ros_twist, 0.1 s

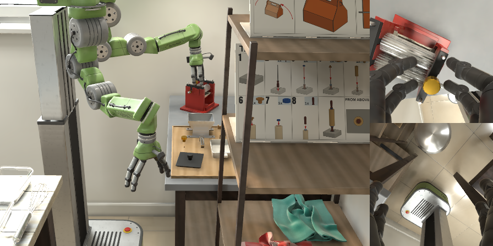R 315 -493 87, 0 0 -100, -76 -65 0, 126, tips 18 -74 147, 18 74 147, -18 74 147, -18 -74 147. L 514 356 170, 13 -3 -99, -14 -99 1, 39, tips 18 27 147, 18 -27 147, -18 -27 146, -18 26 146. Base. Camera 429 -1801 869, 1 92 -40, 100 0 2

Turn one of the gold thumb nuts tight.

right_twist: {linear: {x: 0.000, y: 0.000, z: 0.000}, angular: {x: 0.00, y: 0.00, z: 0.00}}
right_gripper: {position: 0.126}
right_thumb: {thumb_x: 0.000, thumb_y: 0.000, thumb_z: 0.000}
right_index: {index_x: 0.000, index_y: 0.000, index_z: 0.000}
right_middle: {middle_x: 0.000, middle_y: 0.000, middle_z: 0.000}
right_ring: {ring_x: 0.000, ring_y: 0.000, ring_z: 0.000}
left_twist: {linear: {x: -0.009, y: 0.032, z: 0.003}, angular: {x: -0.05, y: 0.04, z: 2.10}}
left_gripper: {position: 0.039}
left_thumb: {thumb_x: 0.000, thumb_y: 0.000, thumb_z: 0.000}
left_index: {index_x: 0.000, index_y: 0.000, index_z: 0.000}
left_middle: {middle_x: 0.000, middle_y: 0.000, middle_z: 0.000}
left_ring: {ring_x: 0.000, ring_y: 0.000, ring_z: 0.000}
cmd_vel: {linear: {x: 0.000, y: 0.000}, angular: {z: 0.00}}
